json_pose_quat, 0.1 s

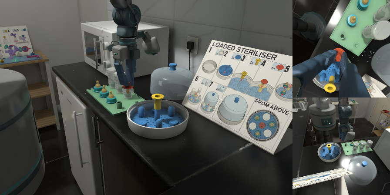R 555 27 131, 0 0 -100, 100 8 0, 15. Camera -9 -641 458, 64 65 -41, 71 -70 -1
{"arm": {"position": [0.555, 0.027, 0.131], "rotation": [0.001, 0.679, 0.734, 0.001], "gripper": 0.015}}

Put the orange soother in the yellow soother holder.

{"arm": {"position": [0.562, -0.025, 0.147], "rotation": [0.002, 0.679, 0.734, -0.001], "gripper": 0.008}}
